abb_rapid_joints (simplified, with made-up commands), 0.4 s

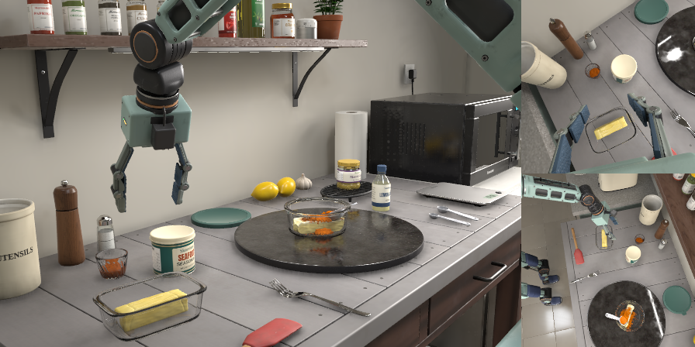R joints -9 38 -7 81 -10 39 32, 709 3 194, 40 -15 -91, -36 -93 0, 86. Torso joints 428. Camera -41 544 422, 66 -72 -21, -74 -67 -2
MoveAbsJ [-9.4,38.0,-7.3,81.1,-9.8,38.7,31.8], v10, fine, tool0;
g_MoveTo 85.8;
Set_torso [428.3];

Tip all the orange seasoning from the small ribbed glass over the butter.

MoveAbsJ [-22.5,54.0,-21.2,70.0,-15.0,30.8,54.4], v300, fine, tool0;
